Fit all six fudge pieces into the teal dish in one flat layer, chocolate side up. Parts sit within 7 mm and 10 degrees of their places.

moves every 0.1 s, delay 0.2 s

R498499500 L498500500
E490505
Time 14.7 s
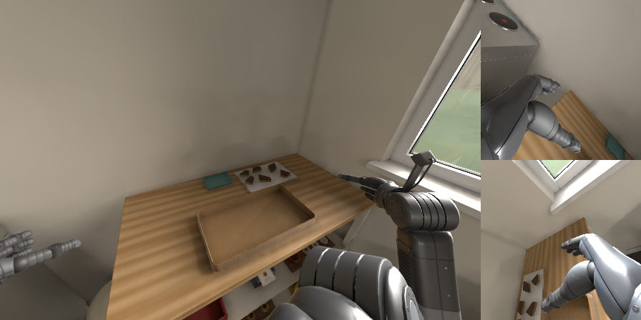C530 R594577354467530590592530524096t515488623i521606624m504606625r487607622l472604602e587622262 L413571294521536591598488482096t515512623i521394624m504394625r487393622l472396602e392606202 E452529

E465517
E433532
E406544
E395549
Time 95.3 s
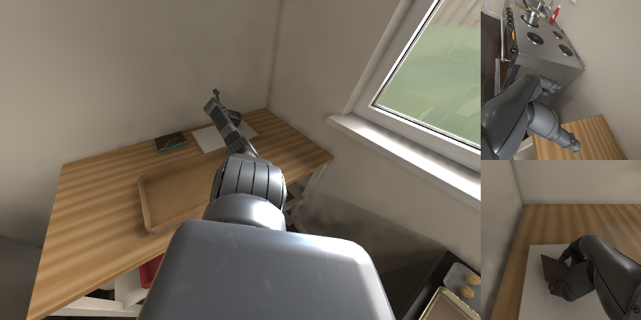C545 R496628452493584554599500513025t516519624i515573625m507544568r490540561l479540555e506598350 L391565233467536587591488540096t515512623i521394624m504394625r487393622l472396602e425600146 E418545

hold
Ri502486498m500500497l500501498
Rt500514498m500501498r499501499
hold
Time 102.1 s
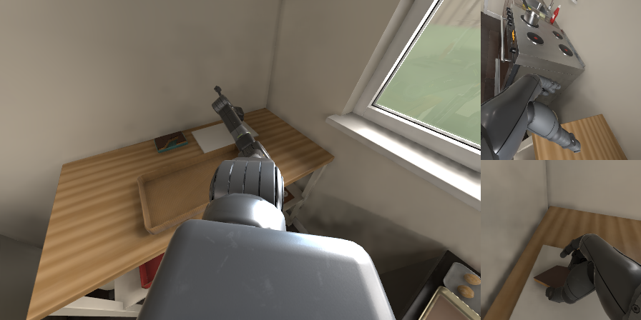C545 R495624452477584549590500543042t516508624i515585626m507544574r490540566l478540559e517601348 L391565233467536587591488540096t515512623i521394624m504394625r487393622l472396602e425600146 E418545

R499515499
R499514499e501502498
R499511499501500500500
hold
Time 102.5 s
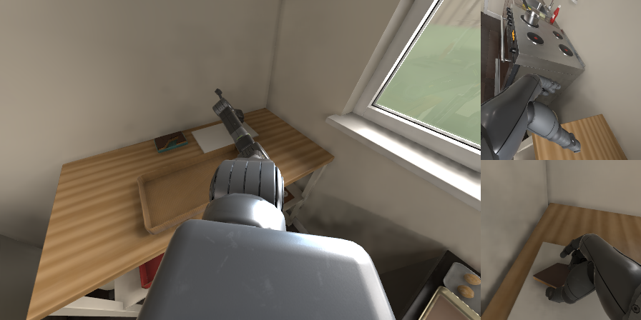C545 R495628453476584549590501543042t516508624i515585626m507544574r490540566l478540559e517602347 L391565233467536587591488540096t515512623i521394624m504394625r487393622l472396602e425600146 E418545

hold
hold
R500499499t500502500i500498500
Rt500508500i500492500
Rt500511500i500488500
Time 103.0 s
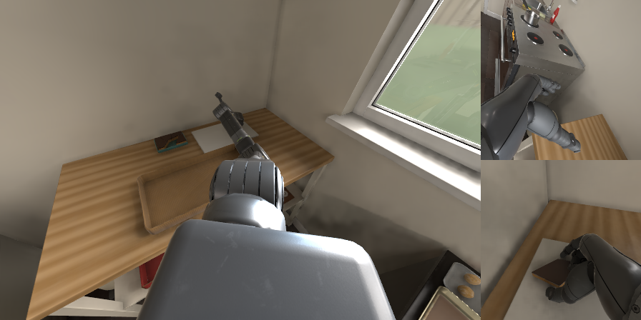C545 R495631453476584549590501543042t516508624i515585626m507544574r490540566l478540559e517602347 L391565233467536587591488540096t515512623i521394624m504394625r487393622l472396602e425600146 E418545

Rt500511500i500489500
Rt500501500i500497500
Rt500506499i501493499m500500498r500501498l501500499
Rt500512498i501488498m500500497r500500497l501500497
Rt500513498i501488498m500500497
Rt501516497i501485497m500500497r500500497
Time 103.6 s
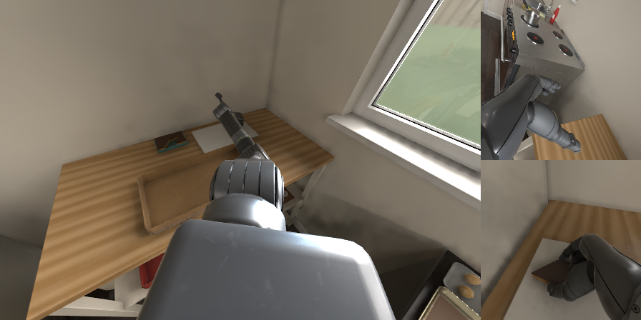C545 R495631453476584549590501543030t515515625i515577626m507544574r490540565l479540559e517602346 L391565233467536587591488540096t515512623i521394624m504394625r487393622l472396602e425600146 E418545

R499496499i501485497m500500497r500500497l500500498
R500492499t501515498m500500497l500500498
R500486499i502485497m500500497r500500497l500501498
R500482499
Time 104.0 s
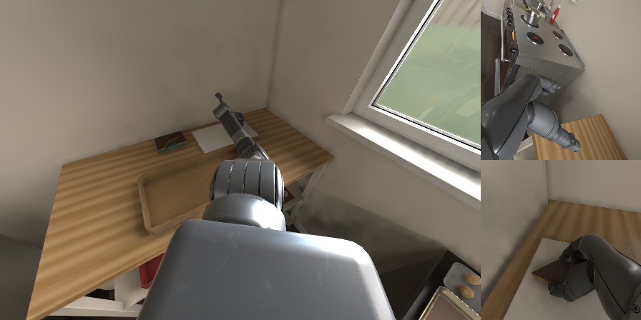C545 R495631453476584549590501543027t515518624i515575625m507544570r490540562l479540556e517602346 L391565233467536587591488540096t515512623i521394624m504394625r487393622l472396602e425600146 E418545

R499482499m500500497r500501497l500501498
R499485499
R499491499m500500497l500501498
Rr499501499
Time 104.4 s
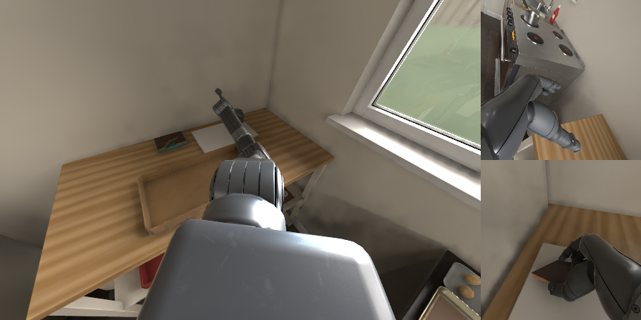C545 R495626453476584549590501543027t515518624i515575625m507544567r491540558l479541553e517601347 L391565233467536587591488540096t515512623i521394624m504394625r487393622l472396602e425600146 E418545

hold
Rm500501499r499501499l500500499
hold
R497495497500499500500
R493490495500496500500
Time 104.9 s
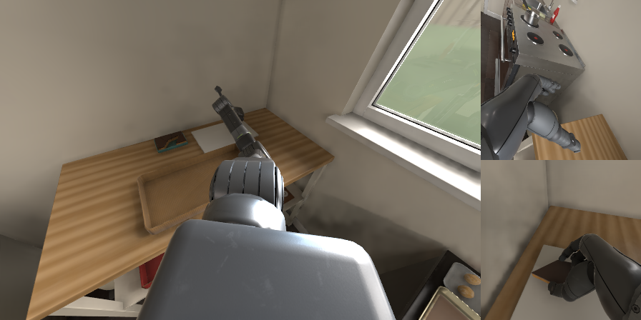C545 R495624453476584549590501543027t515518624i515575625m507544563r490542557l478542551e517600348 L391565233467536587591488540096t515512623i521394624m504394625r487393622l472396602e425600146 E418545

R487488492500491500500
R480489487500486500500
R473492484500482500500
R471495483500480500500e510506493
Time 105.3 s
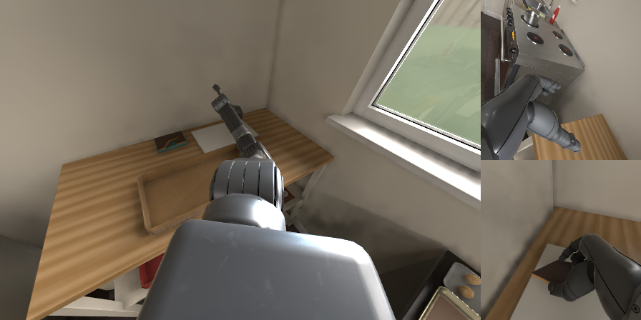C545 R492621451472584547586501550028t515518624i515575625m507545563r490542556l478542551e518601347 L391565233467536587591488540096t515512623i521394624m504394625r487393622l472396602e425600146 E418545

R470497483500479500500e510504494
R470498483500479500500e509504494
R470498483500480500500e507504495
R470498483500480500500e506503497
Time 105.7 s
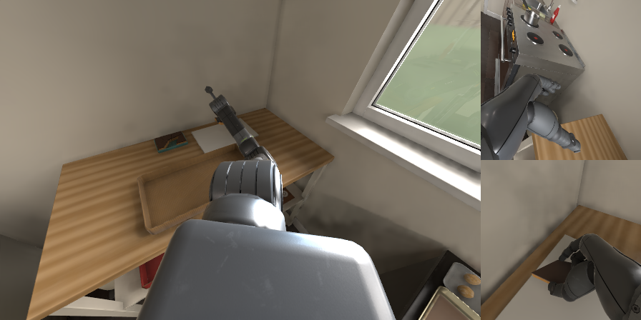C545 R480620444461584538570500572028t515518624i515575625m507545563r490542556l478542551e522604344 L391565234467536587591488540096t515512623i521394624m504394625r487393622l472396602e425600146 E418545

R469499483500479500500e505501498
R470499483500479501500
R470498483500480501500
R470499483500480500500
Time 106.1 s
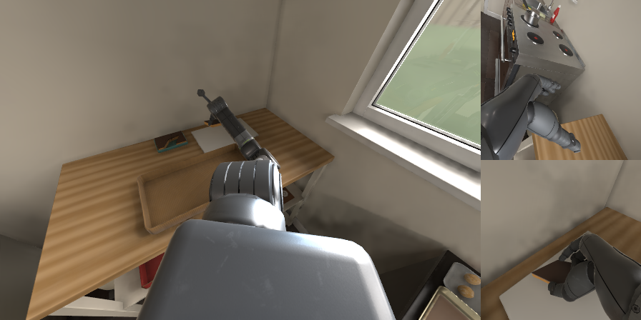C545 R467619437452584525547500588028t515518624i515575625m507545563r490542556l478542551e524605343 L391565233467536587591488540096t515512623i521394624m504394625r487393622l472396602e425600146 E418545

R469498483500479500500
R469498484500479500500
R469498484500480500500
R469498484500480500500
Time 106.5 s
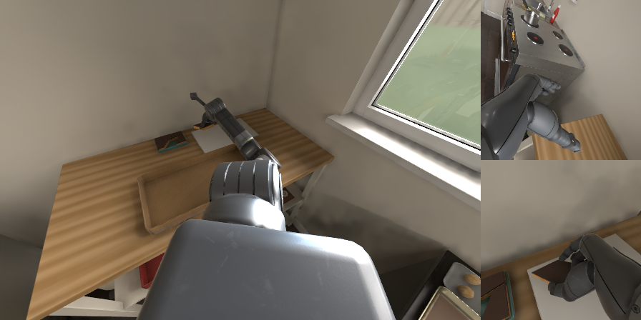C545 R455620431447584511521500598028t515518624i515575625m507545563r490542556l478542551e525604343 L391565234467536587591488540096t515512623i521394624m504394625r487393622l472396602e425600146 E418545

R469498483500480501500
R469498483500480501500
R469498484500480500500e493488510
R469498484500480500500
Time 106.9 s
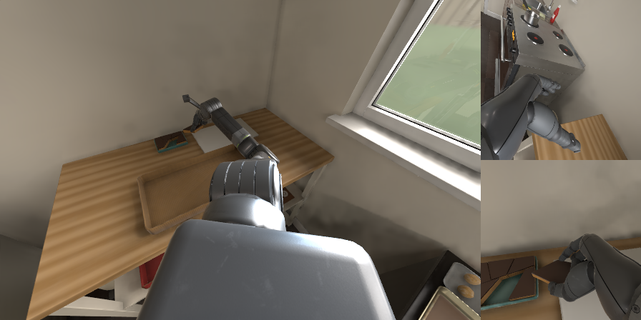C545 R443620424446584496493500600028t515518624i515575625m507545563r490542556l478542551e523602345 L391565234467536587591488540096t515512623i521394624m504394625r487393622l472396602e425600146 E418545

R469499483500480500500
R468500483500479501500
R468501484500480501500
R469503484500480500500
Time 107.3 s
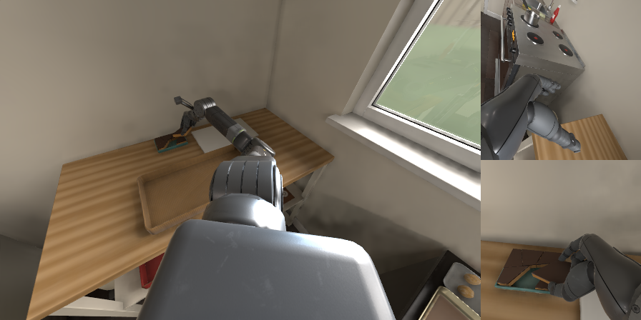C545 R430620417449584481466501594028t515518624i515575625m507545563r490542556l478542551e519598349 L391565234467536587591488540096t515512623i521394624m504394625r487393622l472396602e425600146 E418545

R474508486500483500500
R481512489500488500500
R489511493500493501500
hold
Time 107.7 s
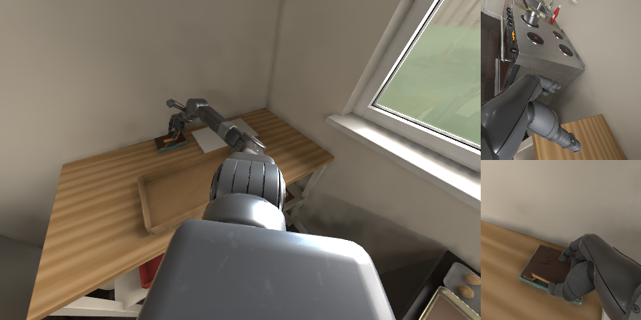C545 R419623411456584469443501582028t515518624i515575625m507545563r490542556l478542551e511595352 L391565233467536587591488540096t515512623i521394624m504394625r487393622l472396602e425600146 E418545

hold
hold
R500499499t502515498r500501500
hold
R500501498
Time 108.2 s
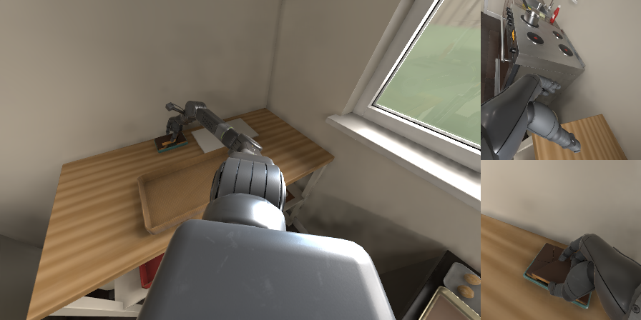C545 R417625410456584467440500580028t515518624i515575625m507545563r490542556l478542551e508595352 L391565233467536587591488540096t515512623i521394624m504394625r487393622l472396602e425600146 E418545

R501503498500500499500
R501505498
R500505499
R500505499
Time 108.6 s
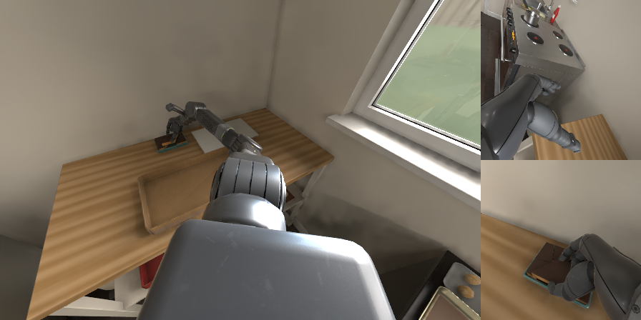C545 R417626410456584467440500580027t516518625i515575625m507545563r490543556l478542551e508596352 L391565233467536587591488540096t515512623i521394624m504394625r487393622l472396602e426600146 E418545

R500504501
R500503502
R500502502501500501500
R501502500505500504500
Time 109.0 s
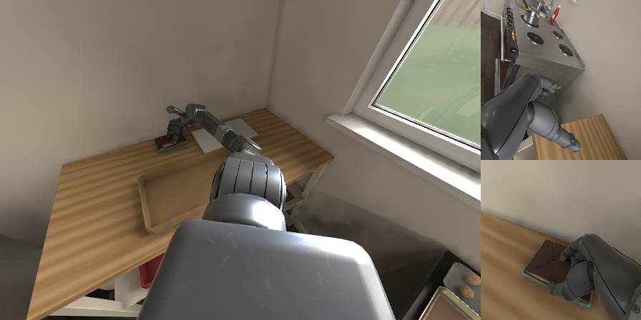C545 R417628410457584467440501580027t516518625i515575625m507545563r490543556l478542551e508596351 L391565233467536587591488540096t515512623i521394624m504394625r487393622l472396602e425600146 E418545

R502502498508500506500
R503502496510500507500
R503503496509501507500
R502503497
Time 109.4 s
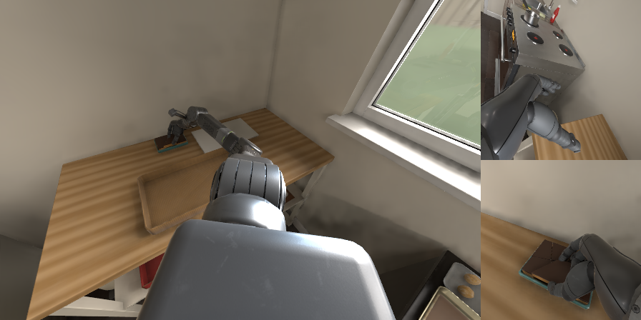C545 R418630411454584470440496580028t516518625i515575625m507545563r490543556l478542551e509599350 L391565233467536587591488540096t515512623i521394624m504394625r487393622l472396602e426600146 E418545

R501503498502500502500
R500501499
hold
R500499499
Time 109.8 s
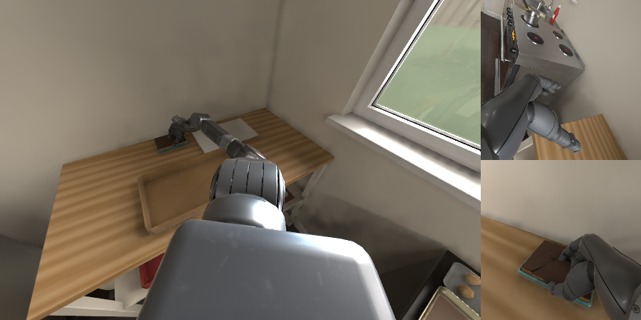C545 R418631410448583478441483579027t515518625i516575625m507545563r490543556l478542551e512603347 L391565234467536587591488540096t515512623i521394624m504394625r487393622l472396602e425600146 E418545

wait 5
Rt502513498i501488498
Rt500505499i500495499
Rt500499500i500501500
Rt500499500i500501500
Rt500498500i500502500
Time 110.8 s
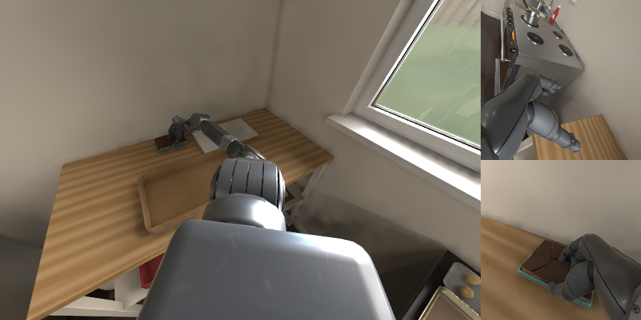C545 R418632410448583478441483579028t516518625i516575625m507545563r490543556l478542551e512604346 L391565234467536587591488540096t515512623i521394624m504394625r487393622l472396602e425600146 E418545

R500499500t500498500i500502500
Rt500495500i500505500m500500501
Ri499508500m500499505r500499504l500499501
Ri499509501m500500506l501498505
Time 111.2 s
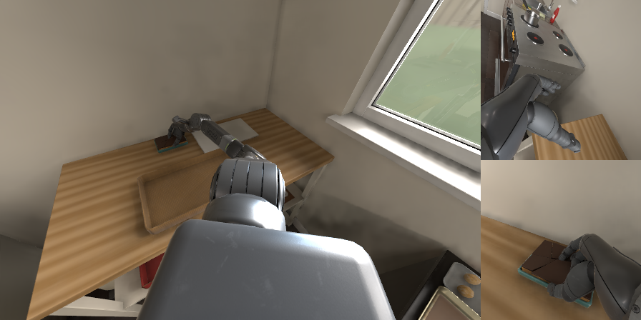C545 R418632410448583478441483579031t515515625i516576625m507545563r490543556l478542551e512603347 L391565234467536587591488540096t515512623i521394624m504394625r487393622l472396602e425600146 E418545

Rm500500506r500497504l500499504
R499498499t500499500i500503500m500500506r500499505l500499503
R500492499t500494500i500507500r500499505l501498503
R500484498t500488500i500511500m500499503r500501503
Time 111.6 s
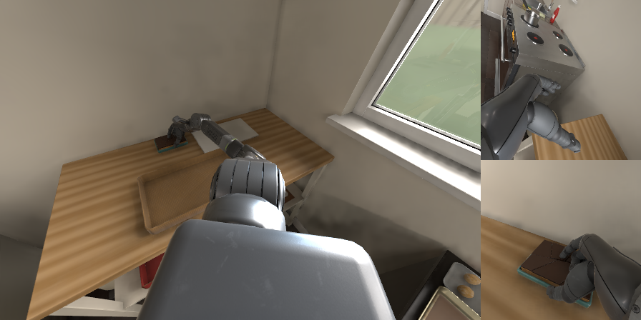C545 R418632411448583478441483579039t515511625i515584626m507544568r490541560l478540554e512603347 L391565234467536587591488540096t515512623i521394624m504394625r487393622l472396602e425600146 E418545

R504473497500501499500t500487500i500511500r500500502l501499502
R510465494501502498500i500506500l500500501
R520461489501505497500r500500501l500501501
R529463484501507495500r500500501
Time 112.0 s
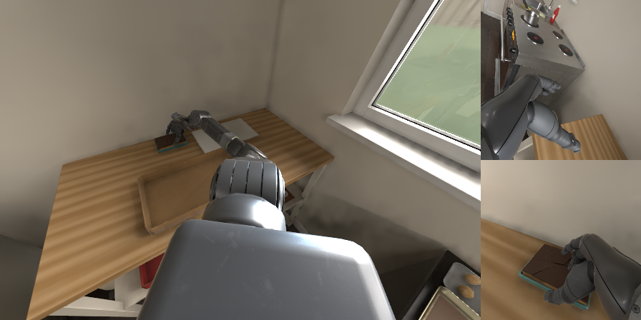C545 R418628410448583478441483579052t515503625i515594626m507544573r490540565l479538557e514602347 L391565234467536587591488540096t515512623i521394624m504394625r487393622l472396602e425600146 E418545

R534469482501508494500i500499500l500501501
R534473483502507494500
R528480486501506495500
R521486489501505496500
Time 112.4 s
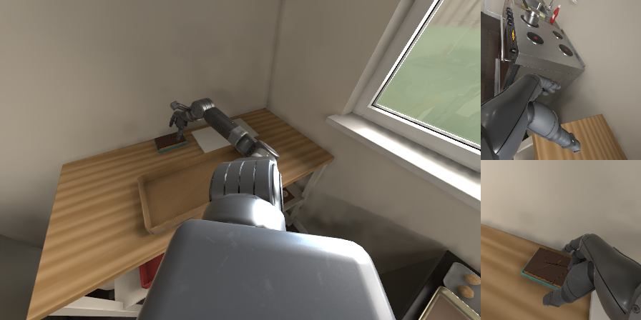C545 R429612405451586485447485584059t515496625i515598626m507543574r490540566l479539559e524599347 L391565233467536587591488540096t515512623i521394624m504394625r487393622l472396602e425600146 E418545

R512493493
hold
hold
hold
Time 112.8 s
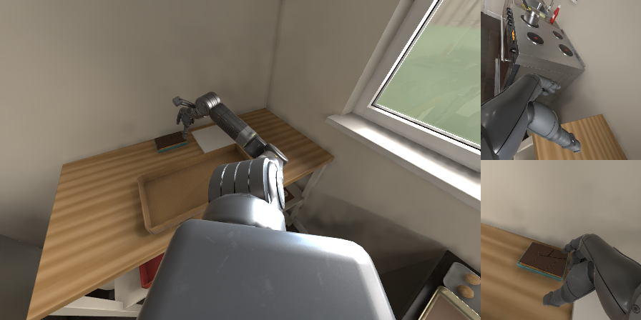C545 R437607402455589489453486587059t515496625i515597626m507543574r490540566l478539559e530600344 L391565234467536587591488540096t515512623i521394624m504394625r487393622l472396602e425600146 E418545

hold
hold
hold
hold
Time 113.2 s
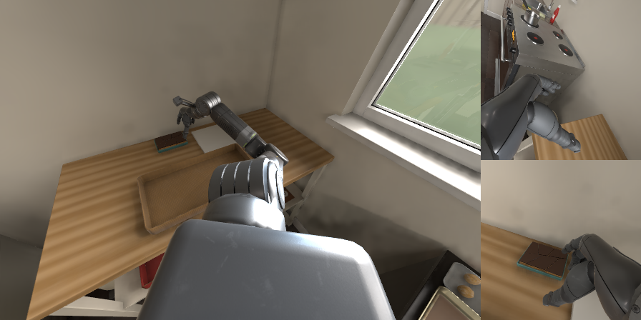C545 R438607401455589489453487587059t515496625i515597626m507543574r490540566l478539559e530600344 L391565234467536587591488540096t515512623i521394624m504394625r487393622l472396602e425600146 E418545

hold
hold
hold
hold
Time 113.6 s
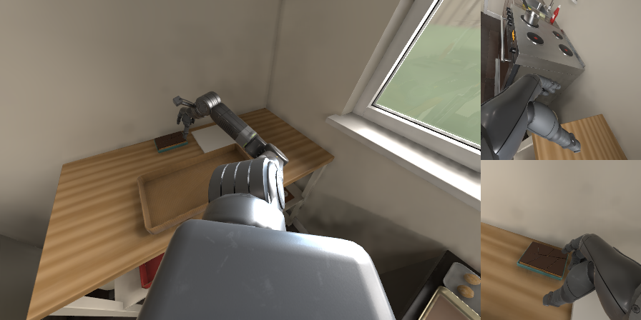C545 R438607401455589489452487587059t515496625i515597626m507543574r490540566l478539559e530600344 L391565234467536587591488540096t515512623i521394624m504394625r487393622l472396602e425600146 E418545

hold
hold
hold
hold
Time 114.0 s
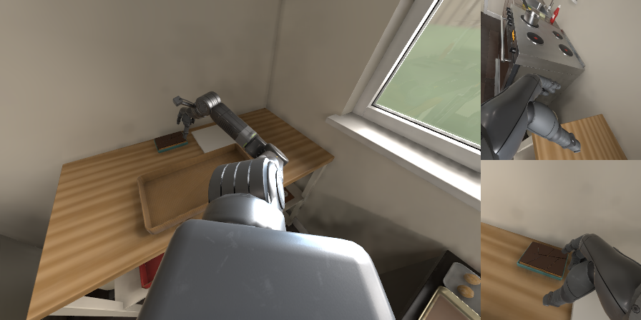C545 R438607401455589489452487587059t515496625i515597626m507543574r490540566l478539559e530600344 L391565234467536587591488540096t515512623i521394624m504394625r487393622l472396602e425600146 E418545

done
